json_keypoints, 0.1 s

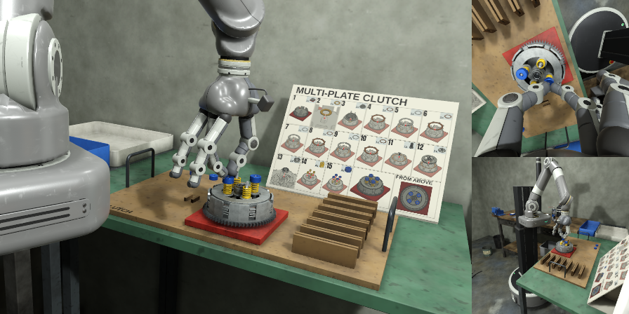R 462 50 131, 0 0 -100, -100 7 0, 0, tips 0 -13 176, 30 95 176, 0 10 178, -30 96 176. Camera -69 -545 360, 66 71 -25, 74 -66 7
{"arm": {"points": [461.1, 49.6, 250.7, 471.5, 49.0, 130.7, 451.6, 50.4, 130.7], "thumb": [0.0, -12.6, 175.7], "index": [30.3, 94.6, 176.1], "middle": [0.0, 9.8, 177.8], "ring": [-30.3, 95.9, 176.2]}}

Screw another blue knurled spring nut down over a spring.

{"arm": {"points": [461.0, 48.6, 250.6, 471.4, 47.7, 130.6, 451.5, 49.1, 130.6], "thumb": [0.0, -14.6, 174.7], "index": [30.3, 114.6, 165.1], "middle": [0.0, 10.8, 176.8], "ring": [-30.3, 112.9, 166.2]}}
